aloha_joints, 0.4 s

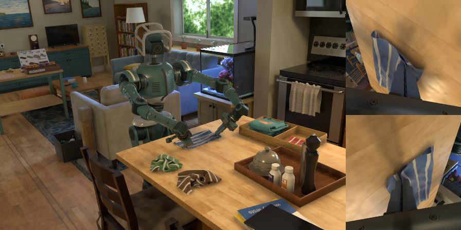R joints 79 20 -95 38 129 -97 -67, 526 -137 31, -48 49 -73, -84 -3 54, 2. L joints 79 21 -94 45 129 -92 -59, 517 115 28, -46 -51 -73, 84 2 -54, 2. Torso joints 464. Base. Camera 1956 -1214 843, -77 54 -33, 58 81 -5
[1.371, 0.375, -1.643, 0.794, 2.252, -1.604, -1.037, 0.02, 1.383, 0.343, -1.661, 0.664, 2.258, -1.691, -1.162, 0.02, 0.464, 0.000, 0.000, 0.000]

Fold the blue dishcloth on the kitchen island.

[1.364, 0.284, -1.641, 0.607, 2.266, -1.704, -1.082, 0.00, 1.373, 0.197, -1.679, 0.371, 2.276, -1.826, -1.249, 0.00, 0.458, 0.000, 0.000, 0.000]
